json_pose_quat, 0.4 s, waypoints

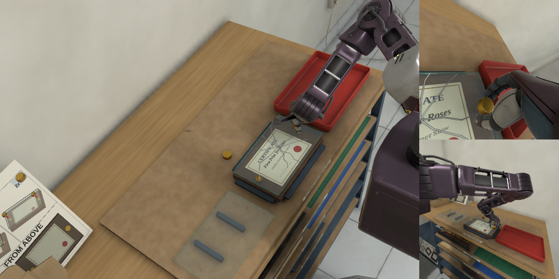R 435 -252 73, 0 1 -100, 63 -77 -1, 33, tips 12 16 105, 20 62 106, 6 62 105, -9 34 52, -18 34 46. Base. Camera 11 494 1089, 47 -43 -77, -79 -59 -15
{"arm": {"position": [0.435, -0.252, 0.073], "rotation": [0.005, -0.942, -0.337, 0.000], "gripper": 0.033, "thumb": [0.012, 0.016, 0.105], "index": [0.020, 0.062, 0.106], "middle": [0.006, 0.062, 0.105], "ring": [-0.009, 0.034, 0.052], "little": [-0.018, 0.034, 0.046]}, "base": [0.000, 0.000, 0.000]}

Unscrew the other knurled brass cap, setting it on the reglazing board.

{"arm": {"position": [0.435, -0.255, 0.075], "rotation": [0.000, -0.998, 0.070, 0.003], "thumb": [0.012, 0.015, 0.105], "index": [0.019, 0.061, 0.105], "middle": [0.006, 0.061, 0.105], "ring": [-0.009, 0.033, 0.055], "little": [-0.018, 0.033, 0.050]}}
